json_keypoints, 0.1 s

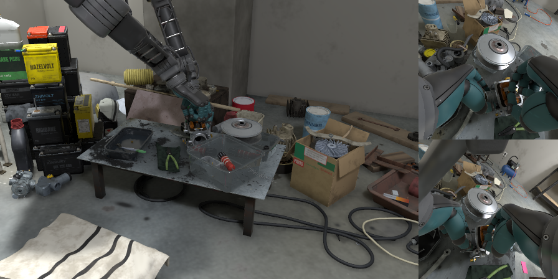R 476 27 96, 0 0 -100, 93 -38 0, 0, tips 18 38 107, 19 55 108, 6 43 74, -10 40 66. L 477 65 59, -28 -70 -66, -89 -8 46, 17, tips 14 -25 124, 15 -68 125, 7 -45 63, -10 -43 56. Base. Camera 459 -1126 639, 4 89 -46, 100 -4 2
{"right": {"points": [476.1, 27.6, 216.2, 466.8, 31.3, 96.2, 485.3, 23.7, 96.2], "thumb": [17.9, 38.0, 106.7], "index": [19.0, 55.0, 108.0], "middle": [6.1, 43.0, 74.1], "ring": [-9.9, 40.0, 65.7]}, "left": {"points": [510.9, 148.7, 138.8, 461.1, 63.8, 67.8, 493.8, 66.7, 51.0], "thumb": [14.4, -24.5, 124.0], "index": [14.7, -67.6, 125.2], "middle": [6.8, -45.2, 63.0], "ring": [-9.9, -42.7, 56.1]}, "base": [0.0, 0.0, 0.000]}

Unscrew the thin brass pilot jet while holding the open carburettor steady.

{"right": {"points": [475.6, 28.2, 216.0, 466.3, 31.9, 96.0, 484.8, 24.4, 96.1], "thumb": [17.9, 38.2, 106.7], "index": [18.0, 55.0, 108.0], "middle": [6.0, 43.2, 74.3], "ring": [-9.7, 40.8, 65.2]}, "left": {"points": [510.5, 149.6, 138.4, 467.2, 65.3, 63.9, 486.8, 67.1, 53.9], "thumb": [13.4, -34.1, 121.7], "index": [15.7, -59.7, 123.5], "middle": [6.8, -44.7, 63.4], "ring": [-9.9, -42.8, 56.4]}}
